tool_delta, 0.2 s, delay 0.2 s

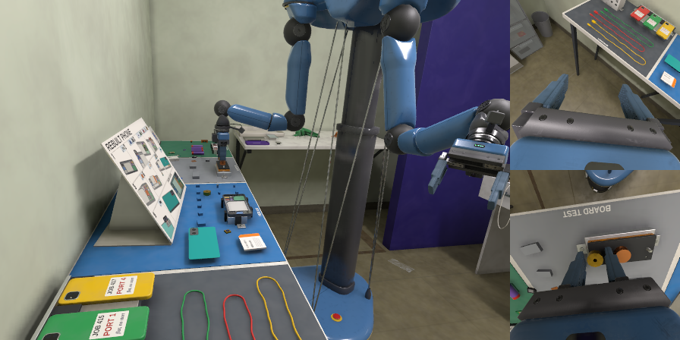R -135 387 1422, 0 100 0, 26 0 -97, 36. L 422 215 602, -54 64 -54, -71 0 70, 94. Base. Camera 438, 1 29 96, 100 -4 0

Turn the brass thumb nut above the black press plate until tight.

R500500500500500397500 L500500500 B500500500
